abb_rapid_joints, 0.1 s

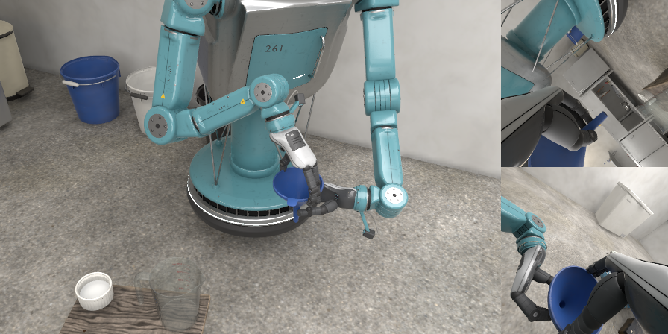R joints 34 20 -38 133 5 -95 37, 488 -94 564, -6 6 -100, 98 17 -5, 96, tips 16 -16 120, 21 105 124, 4 103 126. L joints 52 -2 -32 39 101 -93 155, 478 -85 483, 17 -98 -3, 98 17 -4, 12, tips 15 -32 124, 22 -59 125, 5 -59 125. Torso joints 22. Camera 1203 -507 1201, -75 31 -59, 37 93 2
T_ROB_R: MoveAbsJ [34.3,19.9,-38.5,132.8,4.6,-94.9,37.0], vmax, fine, tool0;
T_ROB_R: g_MoveTo 96.0;
T_ROB_R: Set_thumb [15.9,-15.9,120.5];
T_ROB_R: Set_index [21.3,105.3,124.3];
T_ROB_R: Set_middle [4.1,102.7,125.9];
T_ROB_L: MoveAbsJ [52.3,-2.3,-31.7,38.7,101.4,-92.8,154.9], vmax, fine, tool0;
T_ROB_L: g_MoveTo 11.8;
T_ROB_L: Set_thumb [15.3,-32.2,124.4];
T_ROB_L: Set_index [21.8,-58.7,124.9];
T_ROB_L: Set_middle [4.5,-59.4,125.3];
Set_torso [22.0];

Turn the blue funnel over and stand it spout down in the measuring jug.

T_ROB_R: MoveAbsJ [34.2,20.0,-38.5,132.7,4.5,-94.7,37.1], vmax, fine, tool0;
T_ROB_R: g_MoveTo 89.9;
T_ROB_R: Set_thumb [15.4,-9.0,122.0];
T_ROB_R: Set_index [21.0,93.9,127.8];
T_ROB_R: Set_middle [4.1,100.3,126.2];
T_ROB_L: MoveAbsJ [52.2,-2.3,-31.7,39.0,101.4,-92.8,155.2], vmax, fine, tool0;
T_ROB_L: g_MoveTo 9.9;
T_ROB_L: Set_thumb [15.3,-31.2,124.4];
T_ROB_L: Set_index [21.7,-59.7,124.9];
T_ROB_L: Set_middle [4.5,-60.5,125.3];
